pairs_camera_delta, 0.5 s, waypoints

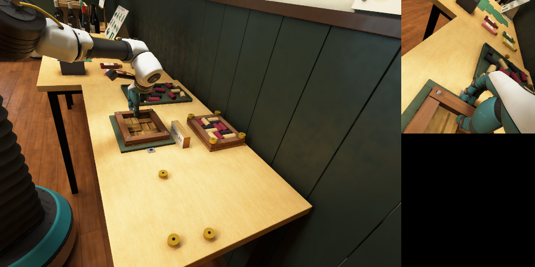R -249 -85 813, -18 84 52, -43 -54 72, 24, tips 15 25 125, 24 64 126, 7 65 125, -10 43 56, -22 42 50. Base. Camera 430, 15 -83 -53

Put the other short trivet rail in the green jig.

position x=+0 y=+0 z=+0 grip=+15 thumb thumb_x=+0 thumb_y=-5 thumb_z=-1 index index_x=+0 index_y=+10 index_z=+0 middle middle_x=+0 middle_y=+8 middle_z=+0 ring ring_x=+0 ring_y=-2 ring_z=+8 little little_x=+1 little_y=-3 little_z=+8 | base forward=+0 left=+0 turn_left=+0.0
